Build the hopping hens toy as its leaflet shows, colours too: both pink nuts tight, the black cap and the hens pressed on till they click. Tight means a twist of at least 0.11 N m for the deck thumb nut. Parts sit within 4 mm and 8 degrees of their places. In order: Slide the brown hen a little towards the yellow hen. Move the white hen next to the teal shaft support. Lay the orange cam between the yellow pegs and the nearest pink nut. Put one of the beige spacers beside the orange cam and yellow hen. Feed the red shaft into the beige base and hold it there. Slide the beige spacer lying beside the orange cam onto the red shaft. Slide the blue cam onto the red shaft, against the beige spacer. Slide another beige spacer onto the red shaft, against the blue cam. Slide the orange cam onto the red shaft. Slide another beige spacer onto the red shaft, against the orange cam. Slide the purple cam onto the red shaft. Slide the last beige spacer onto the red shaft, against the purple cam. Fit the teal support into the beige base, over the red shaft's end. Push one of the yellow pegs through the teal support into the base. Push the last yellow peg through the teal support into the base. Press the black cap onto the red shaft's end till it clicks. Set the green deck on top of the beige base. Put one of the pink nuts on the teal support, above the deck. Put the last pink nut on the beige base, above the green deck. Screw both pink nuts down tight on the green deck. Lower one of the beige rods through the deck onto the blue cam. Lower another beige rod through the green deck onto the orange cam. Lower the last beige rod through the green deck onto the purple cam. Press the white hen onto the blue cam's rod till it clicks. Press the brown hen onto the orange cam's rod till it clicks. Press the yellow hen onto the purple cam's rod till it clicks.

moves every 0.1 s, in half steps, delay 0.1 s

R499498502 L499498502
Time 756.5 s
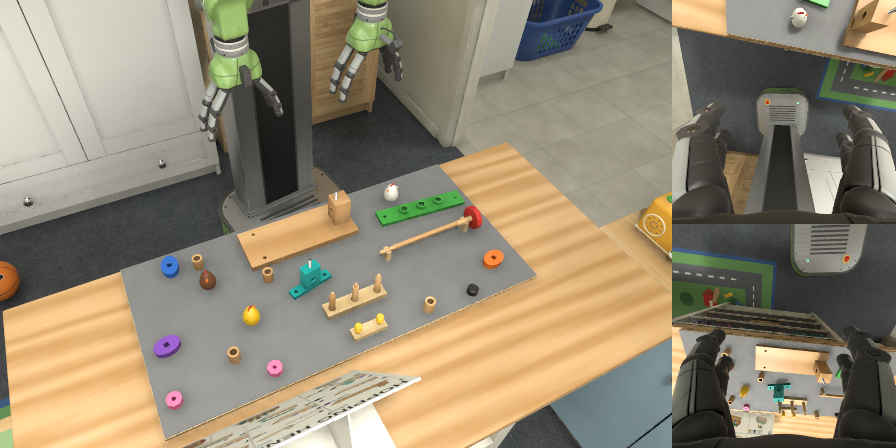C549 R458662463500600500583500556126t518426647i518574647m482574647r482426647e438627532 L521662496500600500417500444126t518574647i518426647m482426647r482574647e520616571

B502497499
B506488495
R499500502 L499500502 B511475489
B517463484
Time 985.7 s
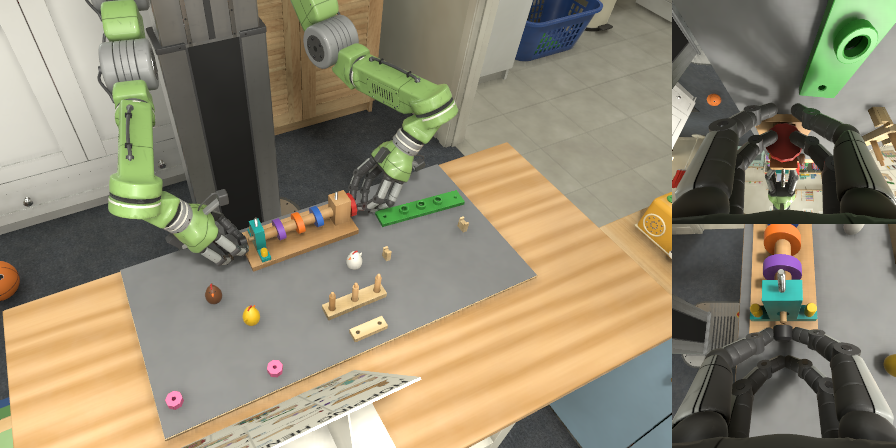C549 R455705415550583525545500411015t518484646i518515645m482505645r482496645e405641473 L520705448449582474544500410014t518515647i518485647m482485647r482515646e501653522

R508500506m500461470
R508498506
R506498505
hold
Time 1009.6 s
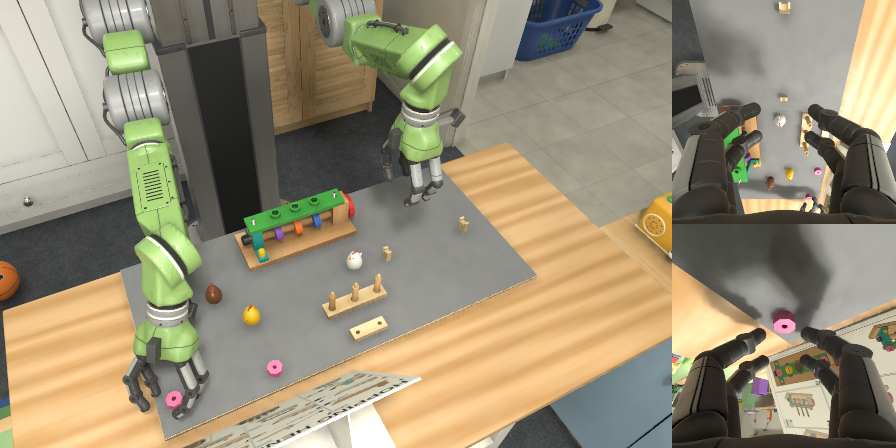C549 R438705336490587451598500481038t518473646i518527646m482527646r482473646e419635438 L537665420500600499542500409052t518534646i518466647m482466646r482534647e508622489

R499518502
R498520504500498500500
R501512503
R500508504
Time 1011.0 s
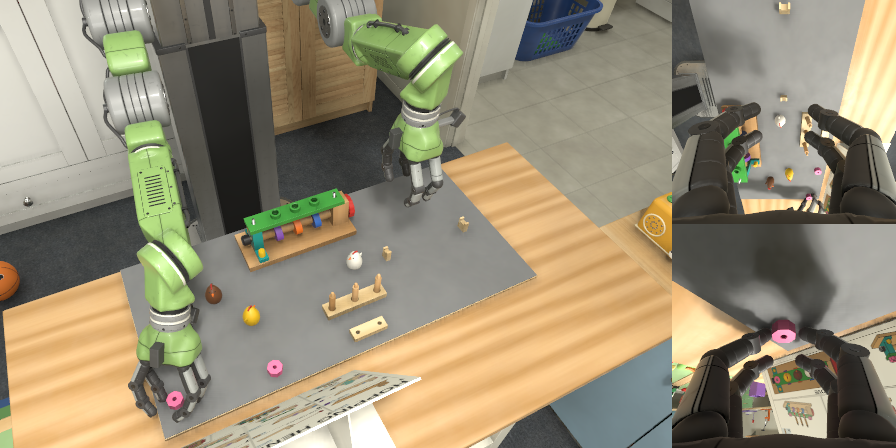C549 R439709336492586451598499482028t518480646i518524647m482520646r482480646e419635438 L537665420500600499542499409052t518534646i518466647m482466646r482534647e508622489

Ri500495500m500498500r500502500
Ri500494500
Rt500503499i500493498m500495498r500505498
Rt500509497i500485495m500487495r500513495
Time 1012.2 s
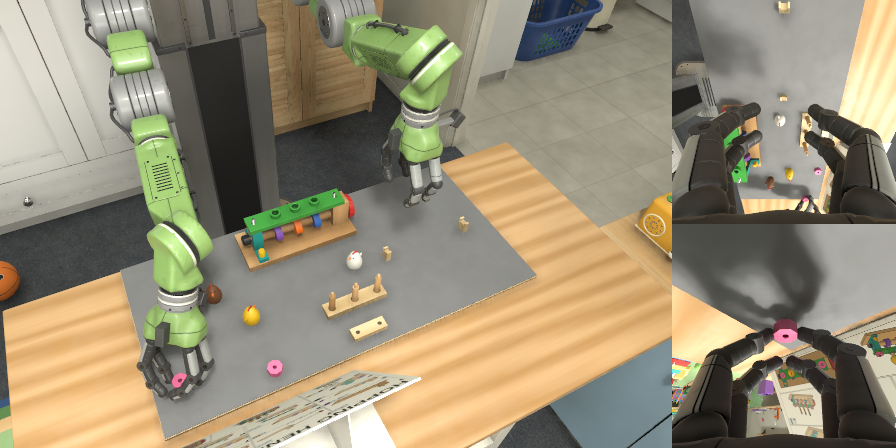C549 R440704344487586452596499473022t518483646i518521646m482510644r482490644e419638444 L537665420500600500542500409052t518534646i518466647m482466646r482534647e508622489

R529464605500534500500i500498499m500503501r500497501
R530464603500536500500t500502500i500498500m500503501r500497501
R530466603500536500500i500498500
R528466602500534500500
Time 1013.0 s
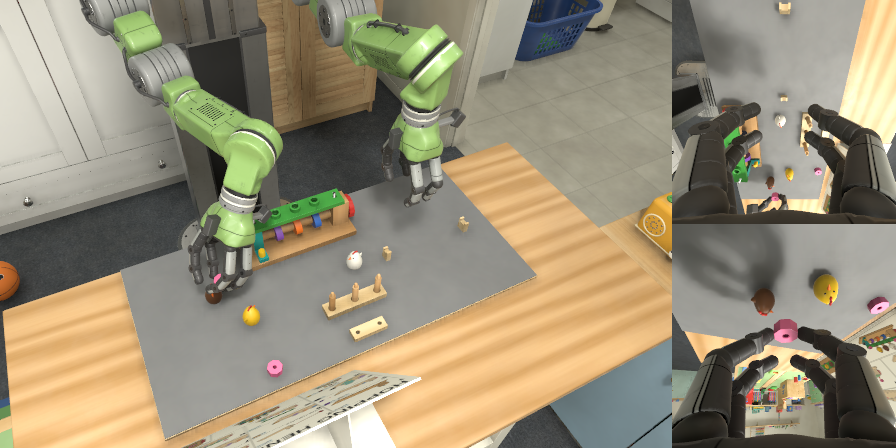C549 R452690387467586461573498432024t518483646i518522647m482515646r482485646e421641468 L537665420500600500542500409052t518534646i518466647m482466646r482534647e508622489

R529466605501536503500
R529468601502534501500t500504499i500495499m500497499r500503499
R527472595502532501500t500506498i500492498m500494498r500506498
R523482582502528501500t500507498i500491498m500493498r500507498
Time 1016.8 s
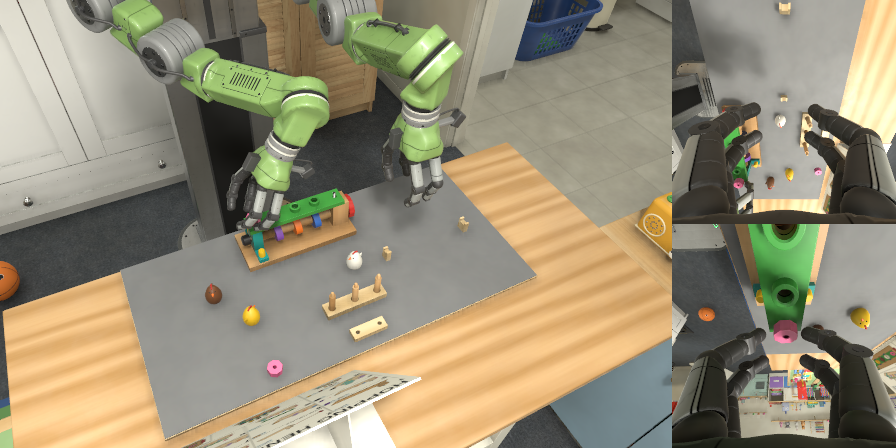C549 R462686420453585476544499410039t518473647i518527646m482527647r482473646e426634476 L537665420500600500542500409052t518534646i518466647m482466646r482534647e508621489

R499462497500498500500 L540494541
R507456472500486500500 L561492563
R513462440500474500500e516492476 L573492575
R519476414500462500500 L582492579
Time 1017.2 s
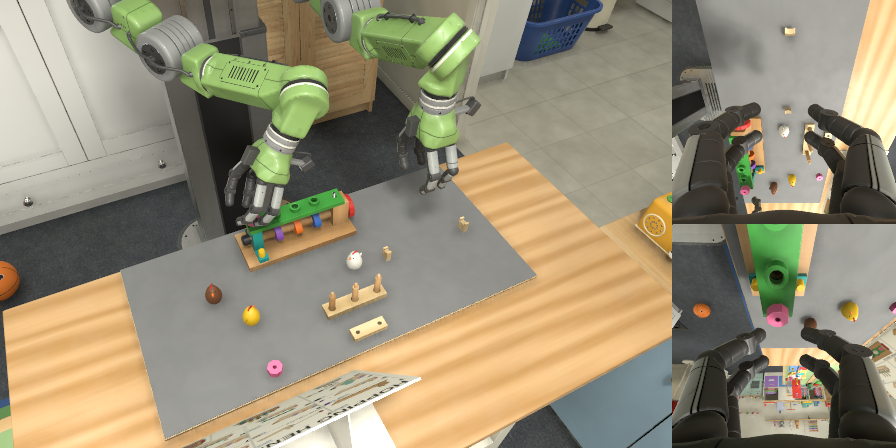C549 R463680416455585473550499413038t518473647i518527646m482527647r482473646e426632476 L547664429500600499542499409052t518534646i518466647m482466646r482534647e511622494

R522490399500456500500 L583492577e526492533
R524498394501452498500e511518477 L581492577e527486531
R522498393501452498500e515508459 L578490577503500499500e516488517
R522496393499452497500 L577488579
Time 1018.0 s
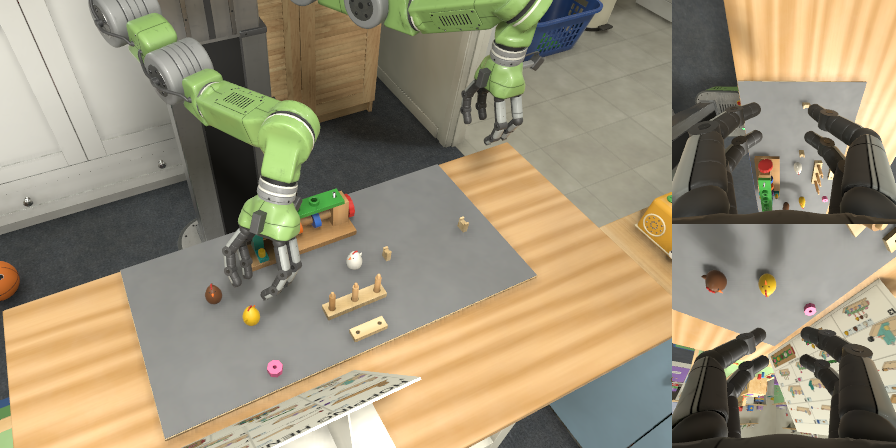C549 R474678372480587454592501461038t518473647i518527646m482527647r482473646e433633458 L581661461500600500542500409052t518534646i518466647m482466646r482534647e523620507

R522524399499454497500 L529524532
R518550422499464497500 L511518514
R510576447499474497500
R504592473499484497500
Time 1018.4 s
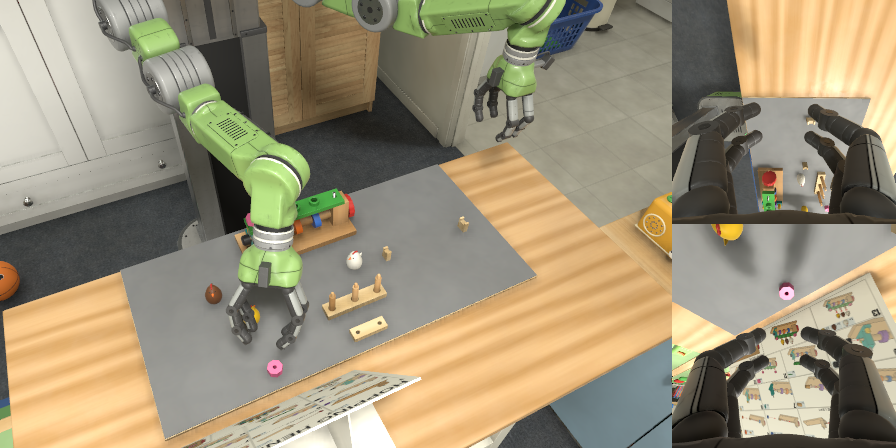C549 R479685353493587451599501488038t518473647i518527646m482527647r482473646e436630447 L587665466500600500542500409052t518534646i518466647m482466646r482534647e526623509

R500592491
R499576502
R498554504
R498528504
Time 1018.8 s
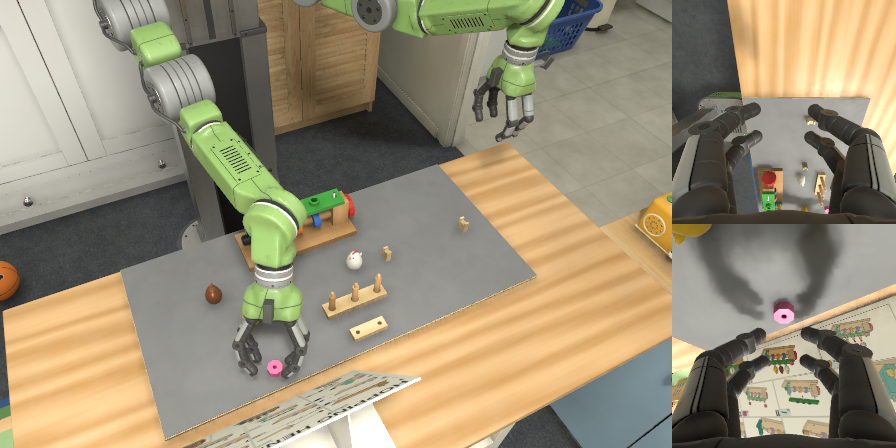C549 R479702350496587451600500493038t518473647i518527646m482527647r482473646e437631443 L587665466500600500542500409052t518534646i518466647m482466646r482534647e526623509

R498512504
hold
hold
hold
hold
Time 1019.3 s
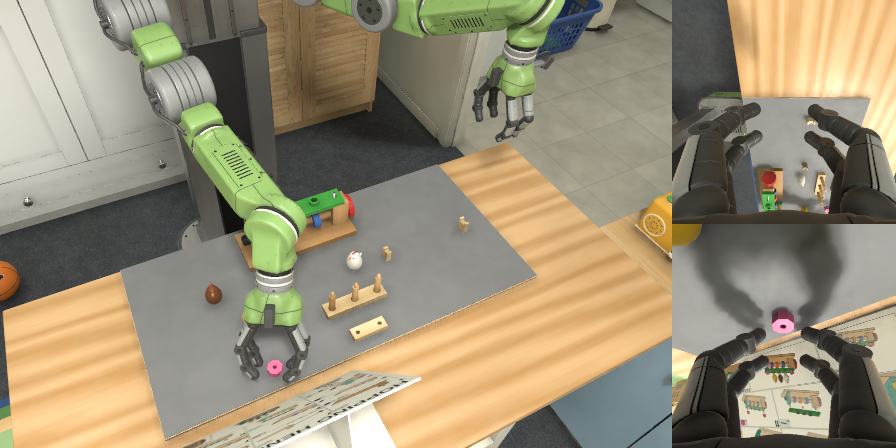C549 R480705351497587450600500493038t518473647i518527646m482527647r482473646e437632443 L587665466500600500542500409052t518534646i518466647m482466646r482534647e526623509

hold
R495498502 L495496502
hold
L496498500
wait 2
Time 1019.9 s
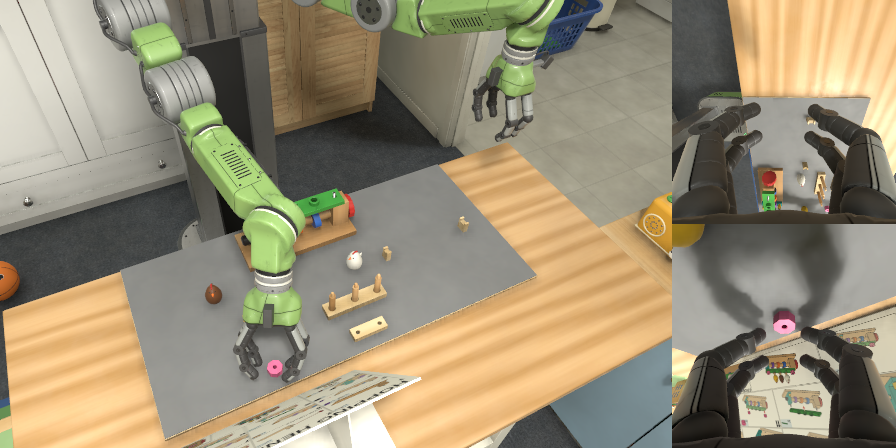C549 R479705351497587450600500493038t518473647i518527646m482527647r482473646e437632443 L587665466500600500542500409052t518534646i518466647m482466646r482534647e526623509

R497510501
R497520501
R496520503
R497512501
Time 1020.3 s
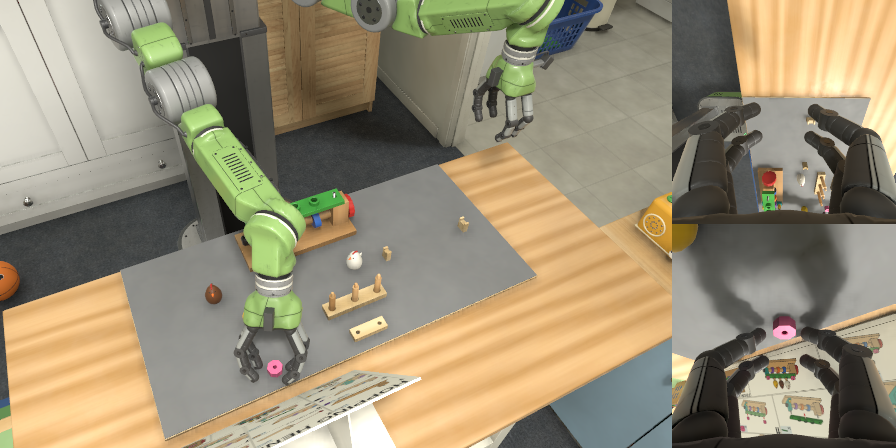C549 R479708351497587450600500493038t518473647i518527646m482527647r482473646e437632442 L587665466500600500542500409052t518534646i518466647m482466646r482534647e526623509

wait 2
R496502503
hold
Rt500501499
hold
Rt500504499i500498500m500497500r500502500
Rt500504500i500496500m500495500r500504500
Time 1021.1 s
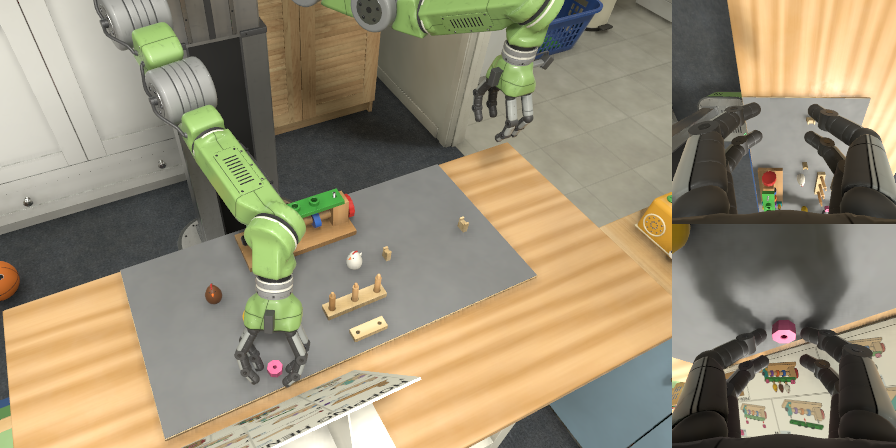C549 R479709351497587450600500493037t518474646i518526646m482527647r482473646e437632442 L587665466500600500542500409052t518534646i518466647m482466646r482534647e526623509

Rr500504500
Rt500503500i500496500m500495500r500504500
Rt500504500i500495500m500495500r500504500
R496502503499500502500r500504500
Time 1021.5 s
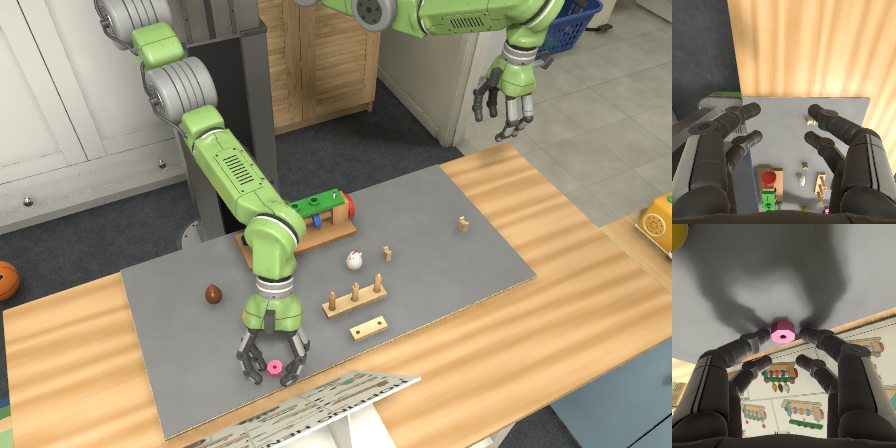C549 R480709351497587450600499493031t518478646i518525647m482521647r482478646e437632442 L587665466500600500542500409052t518534646i518466647m482466646r482534647e526623509

Rt500503500i500495500r500504500
R494502504i500495500
Ri500495500
Rt500504499i500491498m500492498r500507498
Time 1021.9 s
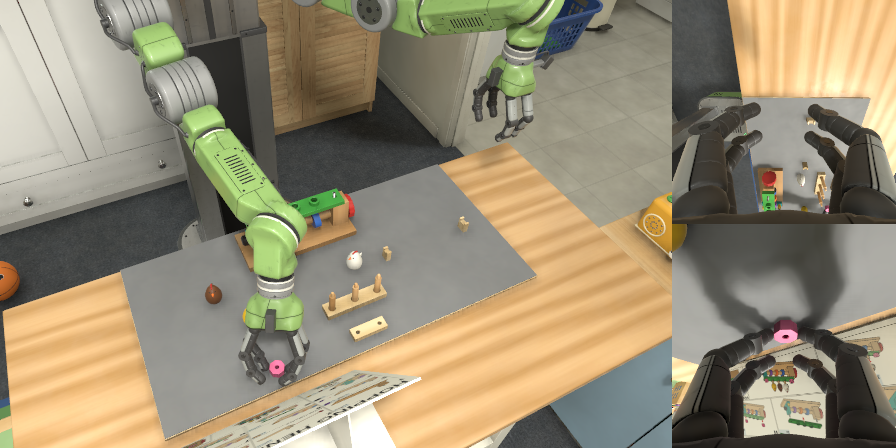C549 R480709351497586450600500493026t518482646i518523647m482518646r482482646e438632442 L587665466500600500542500409052t518534646i518466647m482466646r482534647e526623509

Rt500513495i500479492m500479492r500519492
Rt500520492i500470486m500471486r500528487
Rt500516493i500475489m500482491r500518492
Rt500513495i500480492m500492496r500508497
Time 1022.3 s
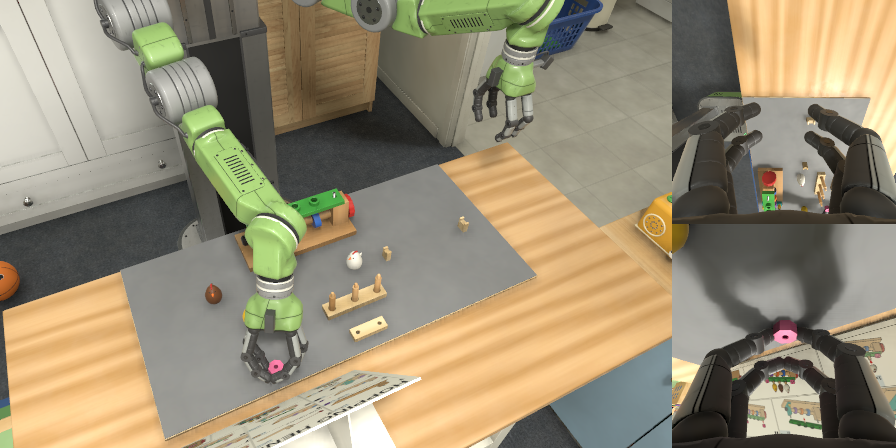C549 R479709351496586450600500493020t518484646i518520646m482505642r482494642e437632442 L587665466500600500542500409052t518534646i518466647m482466646r482534647e526623509

Rt500509497i500485495m500497499r500503499
Rt500506498i500489497m500500501r500500501
Rt500505498i500492498m500502501r500497501
R496496503t500503499i500495499m500505502r500495502
R498474508500502500500t500502500i500496500m500505502r500494502
R502448519500504500500i500497500m500505502r500495502
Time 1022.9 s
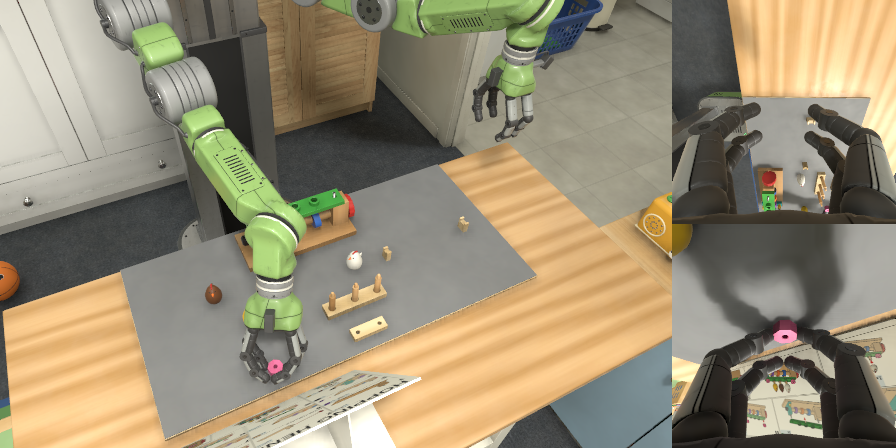C549 R479709351496587450600500493022t518483646i518521647m482509644r482490644e437632442 L587665466500600500542500409052t518534646i518466647m482466646r482534647e526623509

R510434545498510499500i500497499m500504501r500496501
R515438571500518500500t500502499i500498499r500497501
R521452590500524500500
R524464598500526500500m500502501
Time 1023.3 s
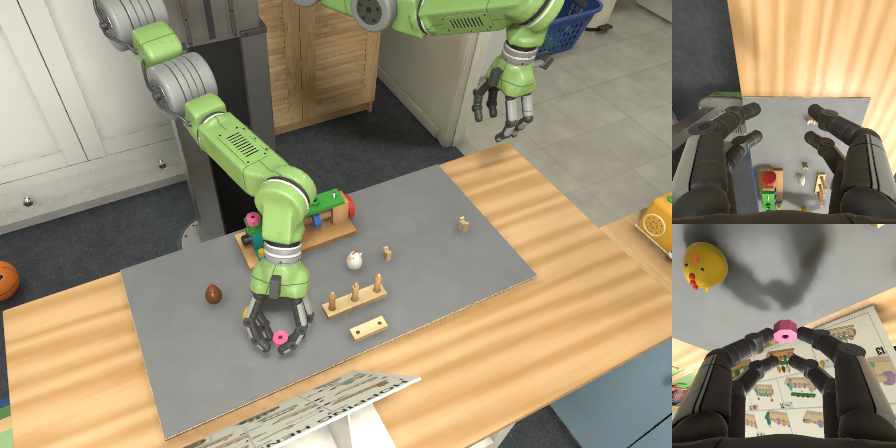C549 R482696361492586450599500484023t518482647i518522647m482513646r482485646e436635450 L587665466500600500542500409052t518534646i518466647m482466646r482534647e526623509

R525476601499528502500t500501500 L497498501
R527476602499528502500t500503500i500495499m500499500r500501500
R526478603502528501500t500503499m500498499r500502500
R525476605502528501500
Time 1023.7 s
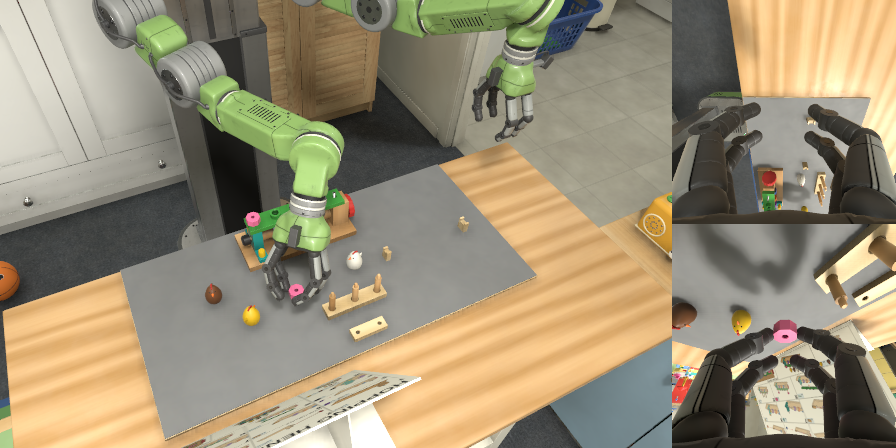C549 R487691382483586452594500466023t518482647i518521647m482514646r482485646e438636461 L587665466500600500542500409052t518534646i518466647m482466646r482534647e526623509

R526476603500528500500i500497499r500501500
R526476603500528500500t500502499m500501500r500499500
R523478604502528501500
R526476603501528503500
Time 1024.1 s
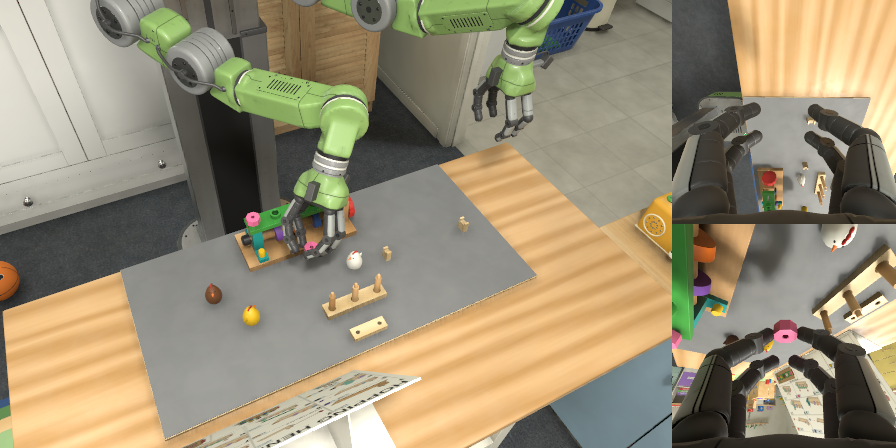C549 R493687404474586456586499448023t518482646i518521647m482513645r482486646e441634469 L587665466500600500542500409052t518534646i518466647m482466646r482534647e526623509

R526476603501528503500
R526478603502528501500t500503499i500496499m500499500r500501500e534470527
R524480598500526500500t500504499i500494499m500497500r500502499e533472525
R521484590500524500500m500497499r500503499
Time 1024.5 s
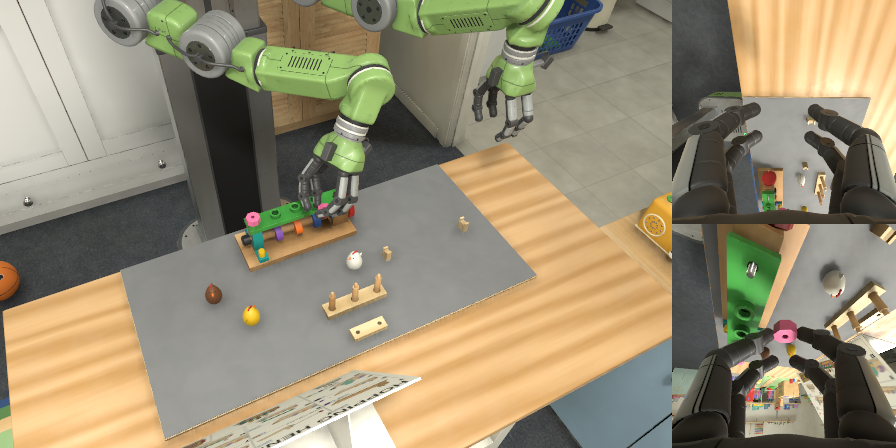C549 R498683425466586462574500433023t518482646i518521647m482513646r482486646e446629475 L587665466500600500542500409052t518534646i518466647m482466646r482534647e526623509

R516496568502518501500r500502499
R510506545502512501500t500503499i500496499m500501500r500499500
R504506524502508501500i500497499
R499502511t500502500m500503501r500498501
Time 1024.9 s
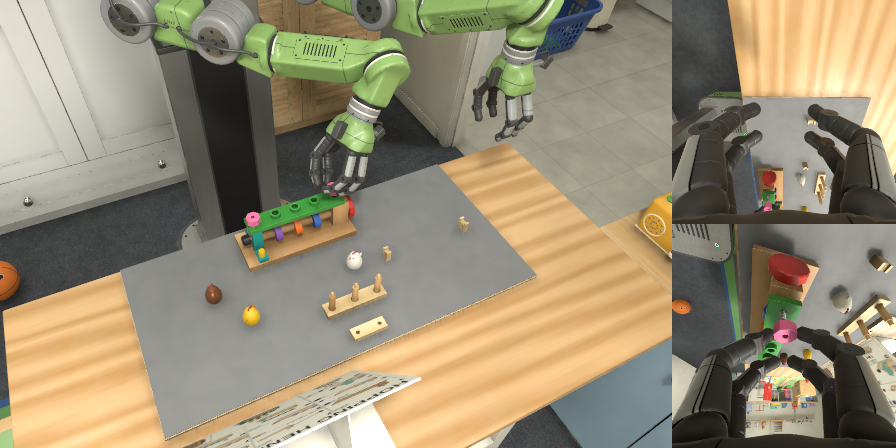C549 R501683438461585466567500425023t518483646i518521647m482511645r482487645e451624479 L587665466500600500542500409052t518534646i518466647m482466646r482534647e526623509

Ri500497499r500498501
Rt500501500i500497499
hold
Ri500498499
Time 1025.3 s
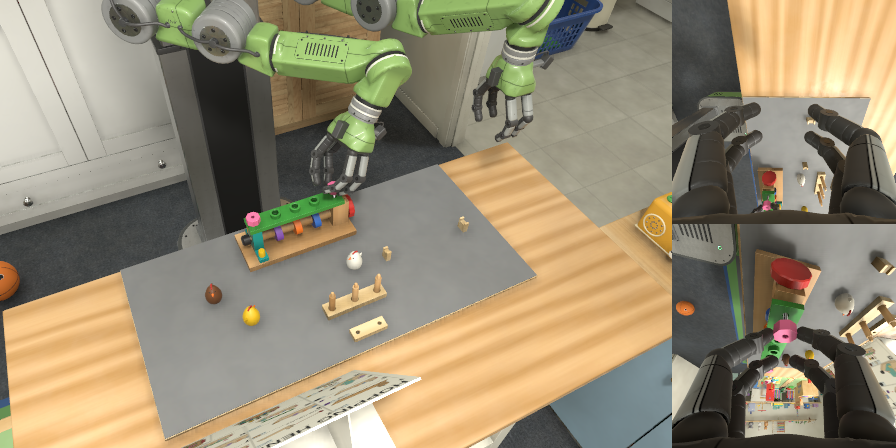C549 R502683438460586467566501425023t518482647i518521647m482513646r482485646e452623479 L587665466500600500542500409052t518534646i518466647m482466646r482534647e526623509

R499500502r500499500
R499504502499500497500
R498506504m500501500
R496506503
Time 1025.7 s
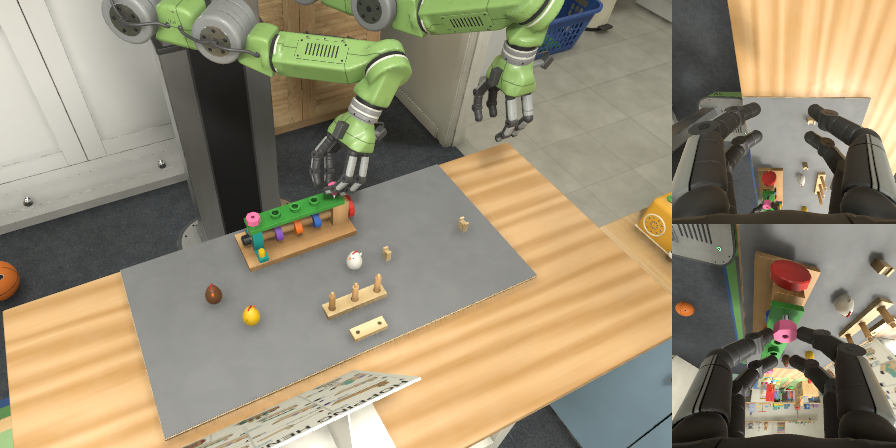C549 R502683438461586466566500425024t518482647i518521647m482514646r482484646e452624479 L587665466500600500542500409052t518534646i518466647m482466646r482534647e526623509

R497506501
R497506501
R497506501
R497508501
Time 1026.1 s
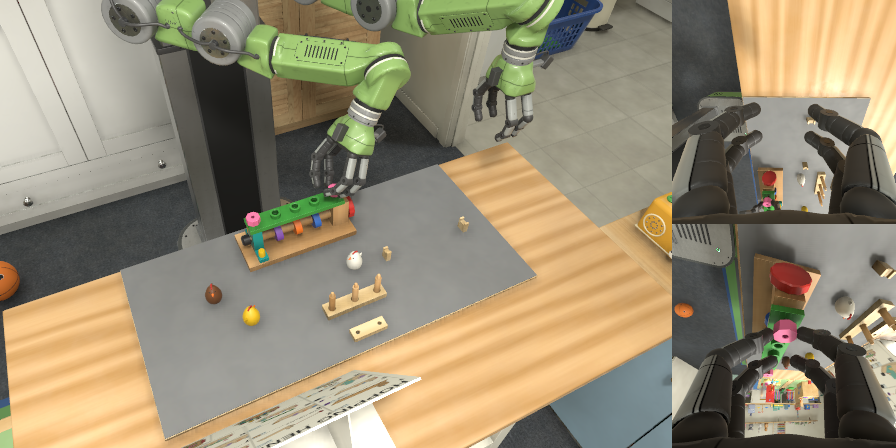C549 R502685438461586466566500425024t518482647i518521647m482514646r482484646e451625479 L587665466500600500542500409052t518534646i518466647m482466646r482534647e526623509

R497508501
hold
hold
Ri500498500
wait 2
